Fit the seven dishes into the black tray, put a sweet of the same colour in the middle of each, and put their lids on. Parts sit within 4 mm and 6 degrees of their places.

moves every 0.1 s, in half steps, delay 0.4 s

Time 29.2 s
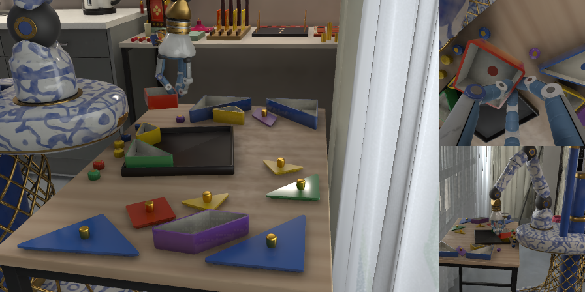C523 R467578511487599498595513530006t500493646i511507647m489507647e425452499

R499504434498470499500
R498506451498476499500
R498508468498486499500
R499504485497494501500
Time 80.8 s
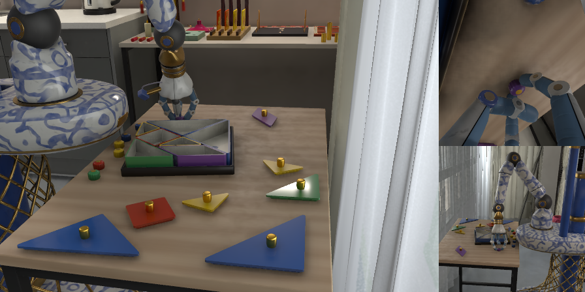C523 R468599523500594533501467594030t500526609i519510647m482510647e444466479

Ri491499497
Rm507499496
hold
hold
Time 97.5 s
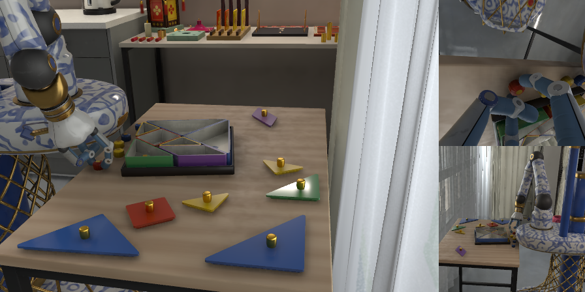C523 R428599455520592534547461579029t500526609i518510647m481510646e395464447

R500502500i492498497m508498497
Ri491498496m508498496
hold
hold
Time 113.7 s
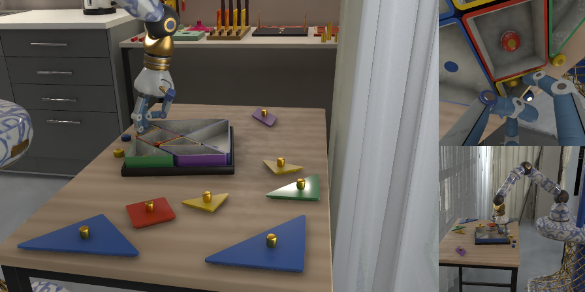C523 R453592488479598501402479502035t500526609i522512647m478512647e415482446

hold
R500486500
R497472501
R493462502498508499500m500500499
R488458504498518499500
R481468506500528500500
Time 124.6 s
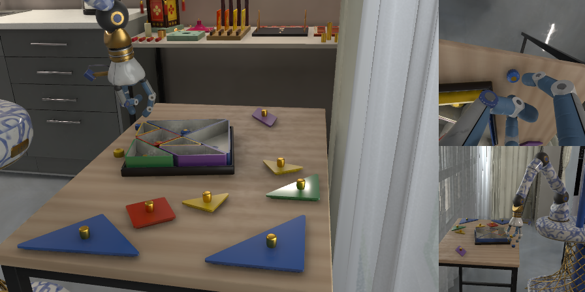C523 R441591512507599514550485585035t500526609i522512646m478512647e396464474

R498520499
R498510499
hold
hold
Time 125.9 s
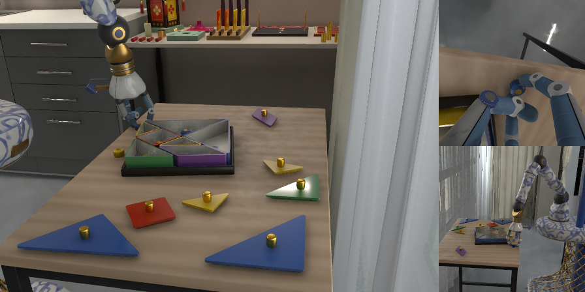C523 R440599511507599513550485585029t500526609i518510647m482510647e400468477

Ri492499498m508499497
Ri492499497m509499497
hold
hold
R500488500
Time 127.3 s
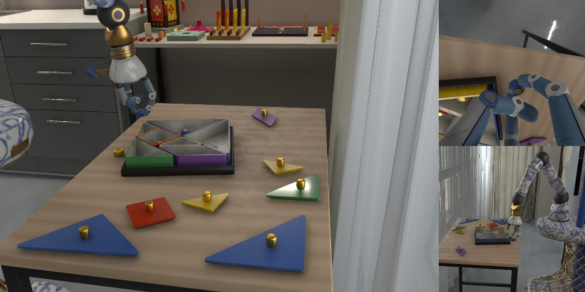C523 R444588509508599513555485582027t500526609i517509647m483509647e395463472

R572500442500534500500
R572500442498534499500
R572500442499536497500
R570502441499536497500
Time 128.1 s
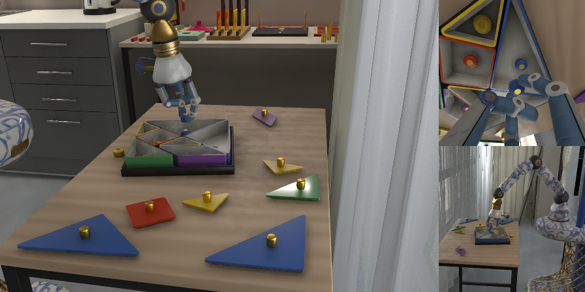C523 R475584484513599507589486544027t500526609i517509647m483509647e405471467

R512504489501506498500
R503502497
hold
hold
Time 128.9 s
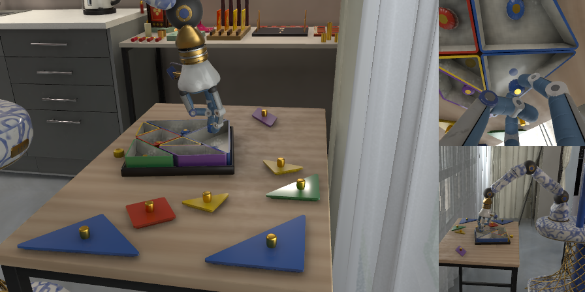C523 R489587473514599504596485523027t500526609i517509647m483509647e413479465

R498532499
R500524500
R500512500
hold
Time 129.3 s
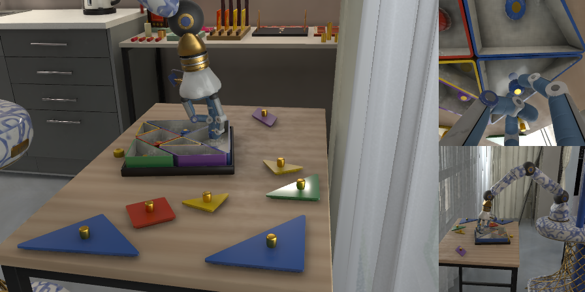C523 R489591473514599503596486523027t500526609i517509647m483509647e415481466

hold
hold
Ri504502500m496502500
Ri507504500m493504500
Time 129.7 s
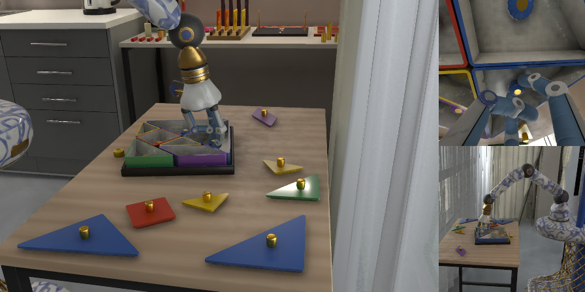C523 R489597473514599503596485523027t500526609i517509647m483509647e416484466

Ri509505500m491506500
Ri506504500m494504500
Ri500501500m500501500
Ri497499500m503498500
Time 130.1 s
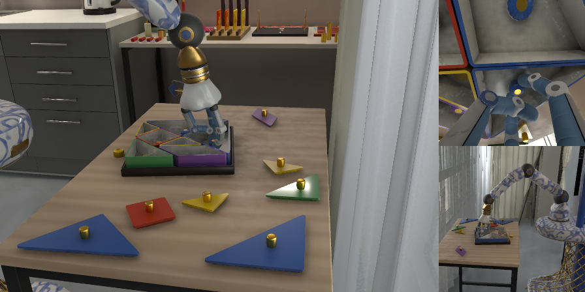C523 R489597473514599503596485523027t500526609i517509647m483509647e416484466

hold
hold
hold
R500484500m501500500e494492506
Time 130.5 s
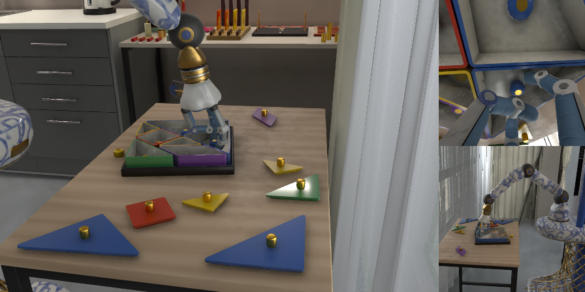C523 R489597473514599503596485523040t500526609i525514647m475514647e416484466

R498466499
R487444500500504500500
R475432500500510500500
R444446502500522500500
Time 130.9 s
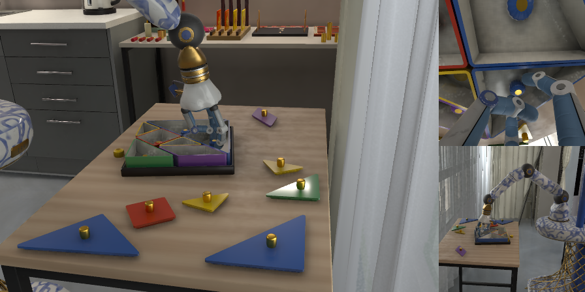C523 R489597473514599503596485523035t500526609i522512647m478512647e416484466

R417470504501532498500
R404488504501538498500
R402496503501540498500
R401500505501540498500
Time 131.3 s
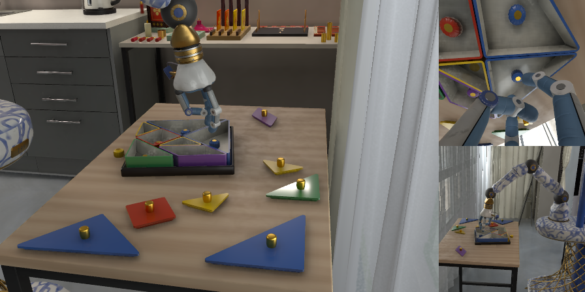C523 R485585473515599502597485518035t500526609i522512647m479512647e411477467

R401502505498540499500
R400504502498540499500
R402510503498538499500
R410522504500536500500
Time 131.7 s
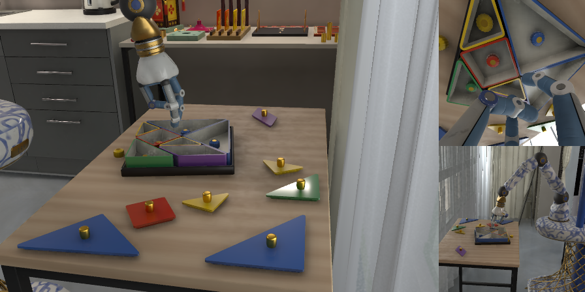C523 R465582474518598498598482490035t500526609i522512647m479512647e397464471

R423532504500532500500
R449534502498520499500
R474532502497510501500
R492520499
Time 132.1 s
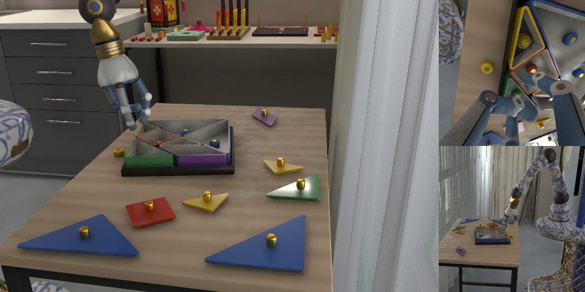C523 R446583474518598493592480465035t500526609i522512647m479512647e384457476

R500508500
R500500500
hold
R500500500
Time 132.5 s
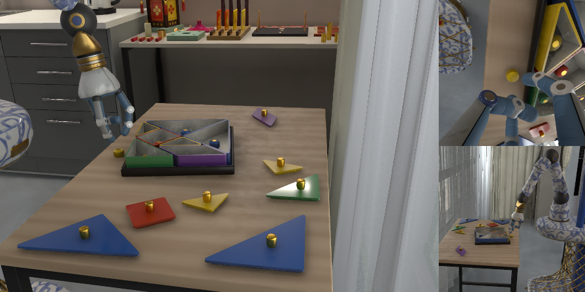C523 R434590474517598489585480451035t500526609i522512647m479512647e382458482

R501508498
R501518498503500499500
R501528498
R501534498
R500530500
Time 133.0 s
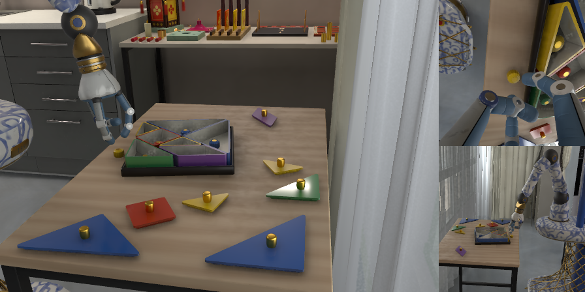C523 R434591474517598489585480451035t500526609i522512647m479512647e383459482

R500520500
hold
hold
hold
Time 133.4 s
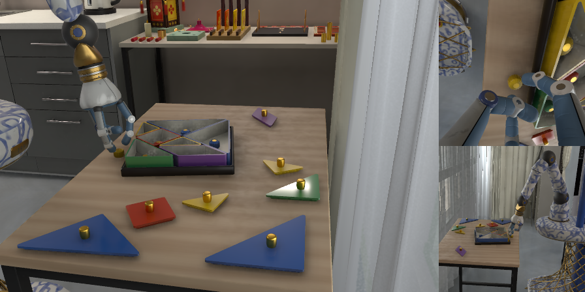C523 R434596473517598490585480451035t500526609i522512647m479512647e388461482

Ri495497500m505497500
R500500500
hold
hold
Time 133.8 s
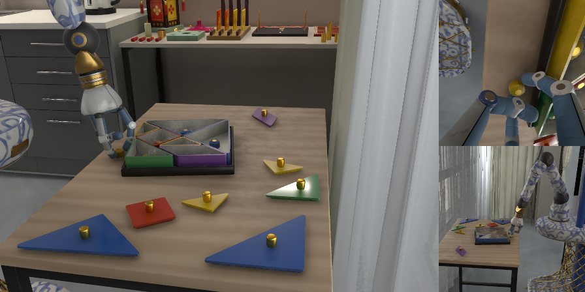C523 R434599473517598490585480451035t500526609i522512647m479512647e390463483

Ri496499499m503498499
Ri495498498m505498498
Ri493498497m506498498
Ri493498496m507499497
Ri492499496m508499497
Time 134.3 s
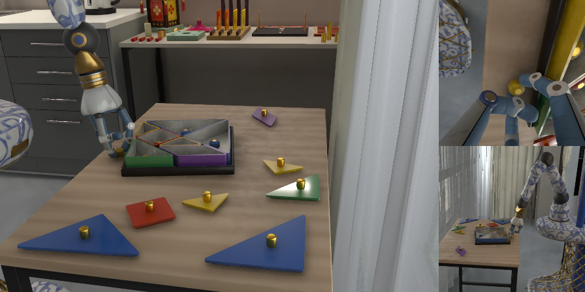C523 R434599474517598490585480451029t500526609i518510647m482510647e390463483

Rm509500496
hold
hold
R500486500
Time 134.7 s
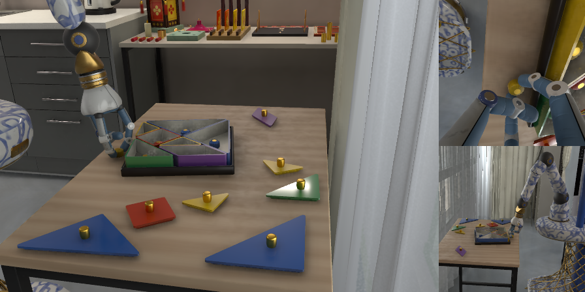C523 R434599474517598490585480451027t500526609i517509646m482509647e390463483

R500468500500502500500
R504448499500506500500
R514438496500512500500
R530448493500522500500
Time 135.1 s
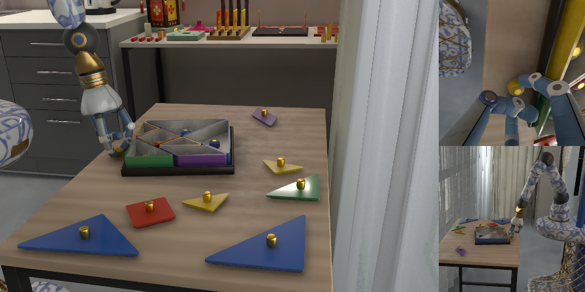C523 R434599474517598490585480451027t500526609i517509646m483509646e390463483

R543464491499532502500
R549480493499538502500
R551488494498540499500
R549494491498538499500
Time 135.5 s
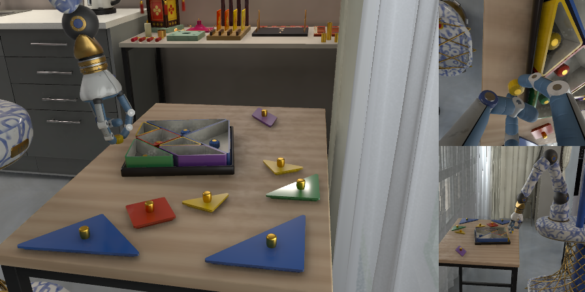C523 R435591473517598490583480448027t500526609i517509646m483510646e383458481

R549498491500538500500
R547500491500538500500
R547500491498538499500
R549500491498538499500
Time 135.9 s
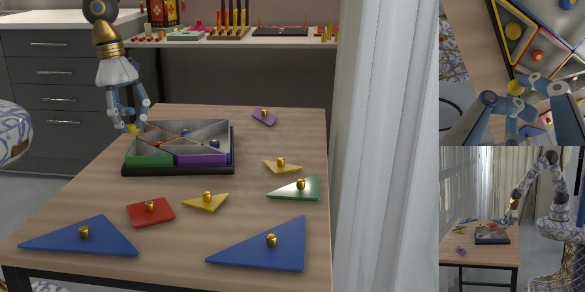C523 R446584472513598485566480427027t500526609i517509646m483510646e384460485

R550500489500536500500e535538522
R549502491501536498500e536540518
R547502492501536498500
R545502492500536500500
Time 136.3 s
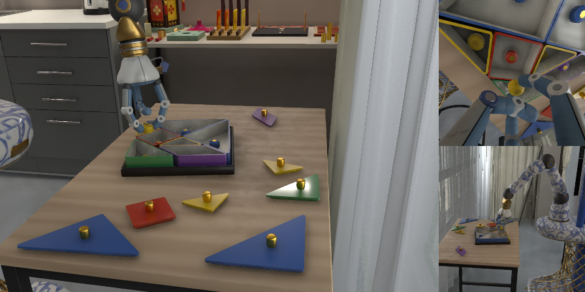C523 R456583470508598481542480412027t500526609i517509646m483510646e392467490

R540504492500532500500
R529508495498522499500
R518508496499514497500
R509504497
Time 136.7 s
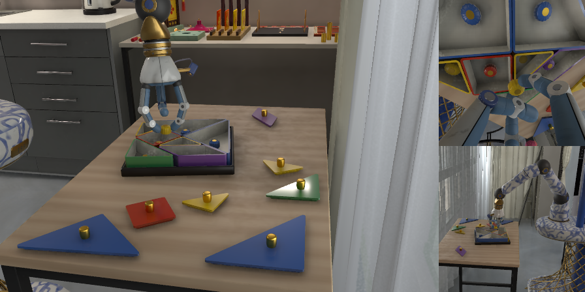C523 R467584468503598480516480403027t500526609i517509646m483510646e399475493

hold
R500500500500500500500
hold
hold
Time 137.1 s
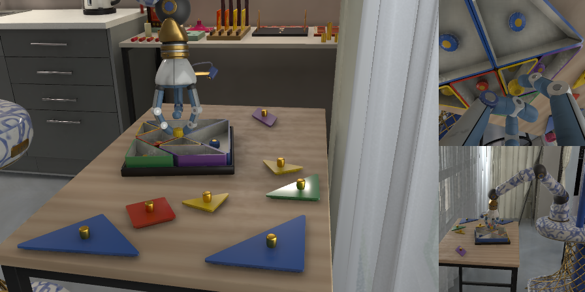C523 R473585467499598479499479402027t500526609i517509646m483510646e405482494

R501508498
R503518497503502499500
R503524497
R501524498
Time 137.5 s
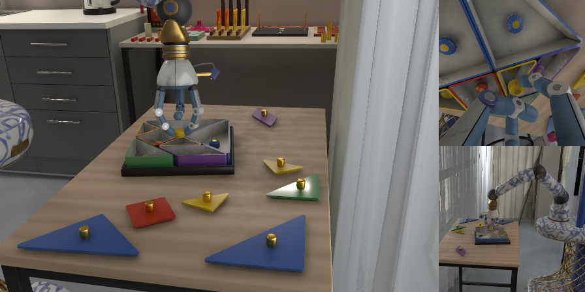C523 R474586467499598479498479402027t500526609i517509646m483510646e406483494

R500520500
R500516500
hold
hold
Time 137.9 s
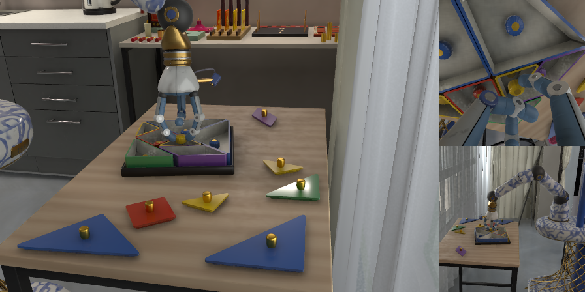C523 R474590466499598480497480402027t500526609i517509646m483510646e407484493

hold
Ri506504500m494504500
Ri511506499m489506499
hold
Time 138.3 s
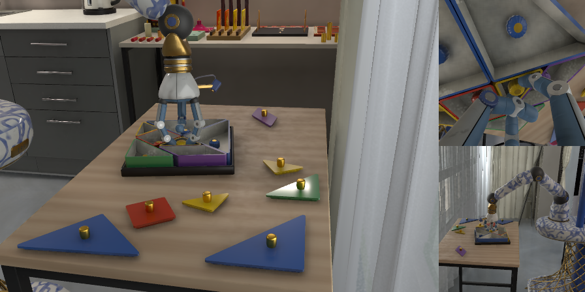C523 R474592466499598480497480402027t500526609i517509646m483510646e408486494

Ri505503500m494503500
Ri498499501m501499501
R500500500i494497502m507497502
Ri491495502m509496502
Ri495497501m507497501
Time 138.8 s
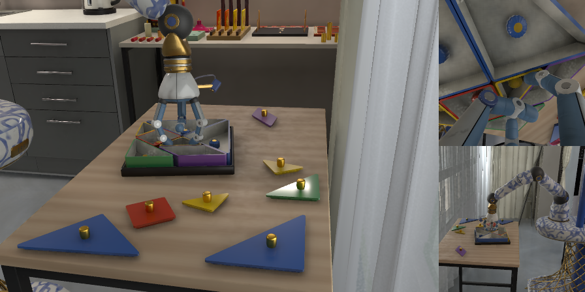C523 R474592466499598480497480402041t500526609i526514645m474514645e408486494

Ri499500500m501499500
Rm498501499
Ri502502499
hold
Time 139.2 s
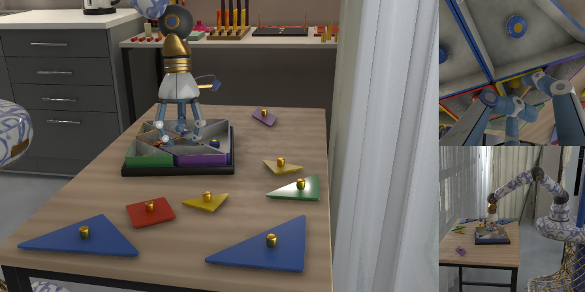C523 R474592466499598480497480402032t500526609i520511647m480512647e408486494

R500498500
R500490500m499500500
R500480500
R498476499
R500478500
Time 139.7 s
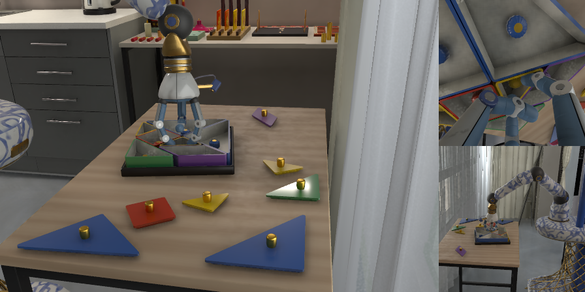C523 R474592466499598480497480402033t500526609i521512646m480512647e408486494

R500486500
hold
hold
hold
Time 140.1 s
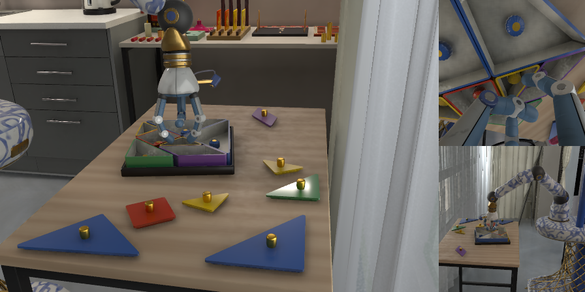C523 R474589466499598480497480402034t500526609i521512646m479512647e407484493

R501490492t500486519i495497500m505497500
R501478479500498500500t500456536i499500500m501500500
R501476452502496501500t500457532
R502480425504492499500t500465518i502501500m498501500
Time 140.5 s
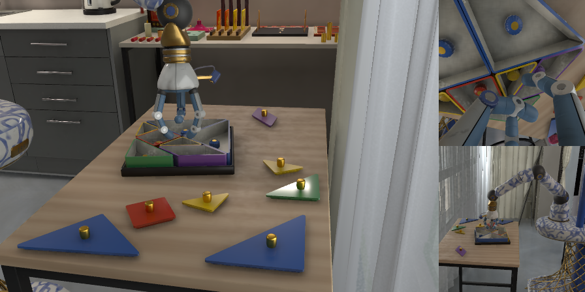C523 R474587466499598480497480402034t500526609i521512646m479512647e407483493

R503488404506492500500
R502494393508490501500t500493502
R503498389506490500500
R505498392506490500500
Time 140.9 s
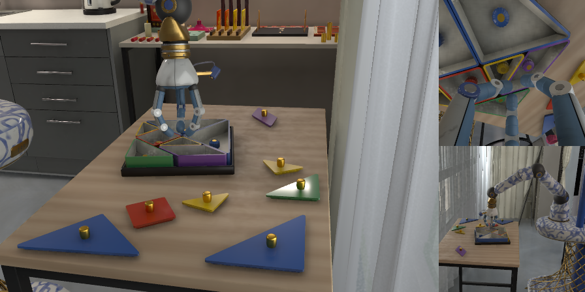C523 R474583459499598481499481402023t500487643i520512646m480512647e407481490

R505498392506490500500
R503500391506492500500
R503500389506492500500
R503500391506490500500
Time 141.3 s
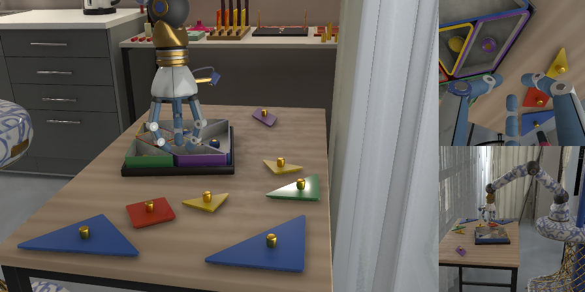C523 R475582437500599486506486401032t500476647i521512646m479512647e410479476

R503500389506490500500
R503500391506490502500
R503500391506490502500
R502504393506490500500
